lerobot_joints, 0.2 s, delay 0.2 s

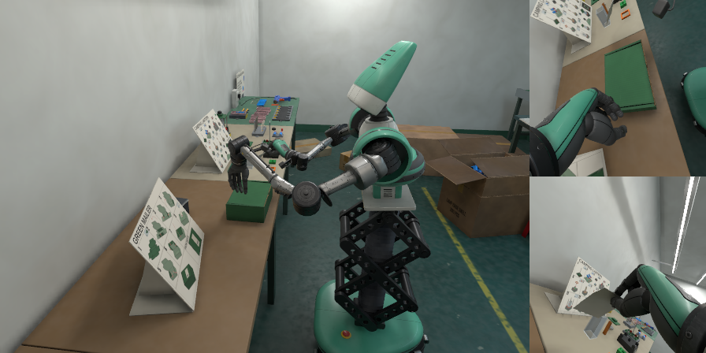R joints 51 53 -75 122 -42 -104 94, 524 -266 194, 72 -51 -47, 38 -28 88, 0, tips 16 41 124, 17 51 125, 6 45 63, -10 43 56, -22 42 51. L joints 67 29 -43 82 71 -96 -26, 545 135 171, -16 21 -96, -40 88 26, 16, tips 15 -31 124, 20 -62 125, 4 -63 125, -13 -63 121, -28 -65 109. Torso joints 257. Base. Camera 229 1404 824, 16 -90 -41, -98 -18 0
{"right_j1.pos": 50.9, "right_j2.pos": 53.1, "right_j3.pos": -75.3, "right_j4.pos": 121.9, "right_j5.pos": -42.3, "right_j6.pos": -103.5, "right_j7.pos": 93.8, "right_grip.pos": 0, "right_thumb_x.pos": 15.6, "right_thumb_y.pos": 40.9, "right_thumb_z.pos": 123.6, "right_index_x.pos": 16.9, "right_index_y.pos": 50.8, "right_index_z.pos": 125.2, "right_middle_x.pos": 6.2, "right_middle_y.pos": 45.1, "right_middle_z.pos": 62.5, "right_ring_x.pos": -10.0, "right_ring_y.pos": 43.0, "right_ring_z.pos": 55.7, "right_little_x.pos": -22.0, "right_little_y.pos": 41.8, "right_little_z.pos": 50.5, "left_j1.pos": 67.0, "left_j2.pos": 29.3, "left_j3.pos": -42.9, "left_j4.pos": 82.1, "left_j5.pos": 71.1, "left_j6.pos": -96.1, "left_j7.pos": -25.9, "left_grip.pos": 17, "left_thumb_x.pos": 15.1, "left_thumb_y.pos": -31.2, "left_thumb_z.pos": 124.3, "left_index_x.pos": 20.5, "left_index_y.pos": -61.9, "left_index_z.pos": 125.0, "left_middle_x.pos": 4.0, "left_middle_y.pos": -62.7, "left_middle_z.pos": 125.3, "left_ring_x.pos": -12.8, "left_ring_y.pos": -63.4, "left_ring_z.pos": 121.3, "left_little_x.pos": -28.0, "left_little_y.pos": -64.6, "left_little_z.pos": 109.2, "t1.pos": 256.9, "forward.pos": 0.0, "left.pos": 0.0, "turn_left.pos": 0.0}

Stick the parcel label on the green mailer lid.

{"right_j1.pos": 53.5, "right_j2.pos": 39.5, "right_j3.pos": -80.4, "right_j4.pos": 118.8, "right_j5.pos": -46.6, "right_j6.pos": -99.3, "right_j7.pos": 89.6, "right_grip.pos": 0, "right_thumb_x.pos": 18.5, "right_thumb_y.pos": 53.2, "right_thumb_z.pos": 118.9, "right_index_x.pos": 19.7, "right_index_y.pos": 36.3, "right_index_z.pos": 118.7, "right_middle_x.pos": 6.2, "right_middle_y.pos": 45.0, "right_middle_z.pos": 63.0, "right_ring_x.pos": -10.3, "right_ring_y.pos": 42.4, "right_ring_z.pos": 55.9, "right_little_x.pos": -21.4, "right_little_y.pos": 41.3, "right_little_z.pos": 50.8, "left_j1.pos": 74.3, "left_j2.pos": 18.9, "left_j3.pos": -47.1, "left_j4.pos": 64.2, "left_j5.pos": 71.8, "left_j6.pos": -97.7, "left_j7.pos": -40.7, "left_grip.pos": 16, "left_thumb_x.pos": 15.1, "left_thumb_y.pos": -31.4, "left_thumb_z.pos": 124.4, "left_index_x.pos": 20.5, "left_index_y.pos": -61.8, "left_index_z.pos": 125.0, "left_middle_x.pos": 4.0, "left_middle_y.pos": -62.6, "left_middle_z.pos": 125.3, "left_ring_x.pos": -12.8, "left_ring_y.pos": -63.3, "left_ring_z.pos": 121.3, "left_little_x.pos": -27.9, "left_little_y.pos": -64.5, "left_little_z.pos": 109.2, "t1.pos": 256.7, "forward.pos": -0.1, "left.pos": 0.1, "turn_left.pos": 0.0}
